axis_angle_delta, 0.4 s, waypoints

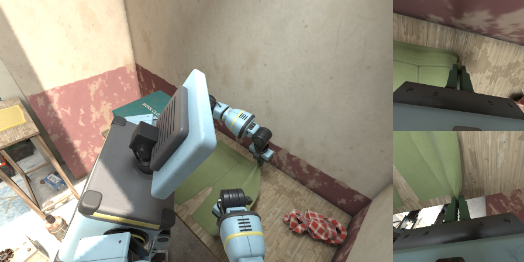R 392 -79 114, 1 0 -100, 66 -75 0, 6. L 639 271 73, 21 7 -98, 64 -77 8, 7. Base. Camera 247 -423 924, 5 75 -66, 100 -5 2

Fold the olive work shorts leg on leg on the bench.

right position: -3.1 3.7 4.0; rotation: -0.82 0.11 0.56 0.8; gripper: 0.7
left position: -2.5 2.8 2.4; rotation: -0.42 -0.88 -0.21 8.8; gripper: 0.7
base: 0.0 0.0 0.0
